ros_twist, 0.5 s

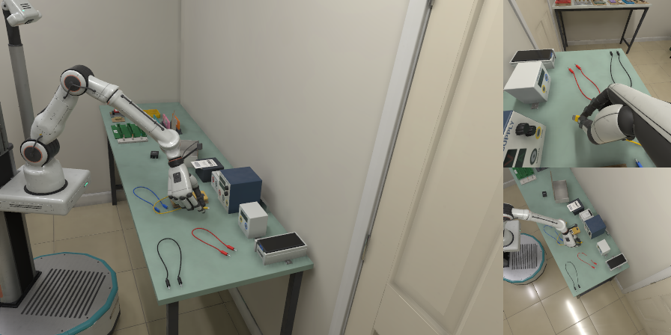R 734 -65 58, 46 29 -84, 1 -95 -33, 0, tips 37 76 168, 32 97 182, 9 62 105, -14 57 94, -30 55 84. Base. Camera 886 -1509 962, 3 90 -44, 100 1 9

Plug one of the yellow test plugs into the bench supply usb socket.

twist: {linear: {x: 0.032, y: 0.022, z: 0.012}, angular: {x: 0.62, y: 0.13, z: 0.27}}
gripper: {position: 0.000}
thumb: {thumb_x: 0.000, thumb_y: 0.000, thumb_z: 0.000}
index: {index_x: 0.000, index_y: 0.000, index_z: 0.000}
middle: {middle_x: 0.000, middle_y: 0.000, middle_z: 0.000}
ring: {ring_x: 0.000, ring_y: 0.000, ring_z: 0.000}
little: {little_x: 0.000, little_y: 0.000, little_z: 0.000}
cmd_vel: {linear: {x: 0.000, y: 0.000}, angular: {z: 0.000}}
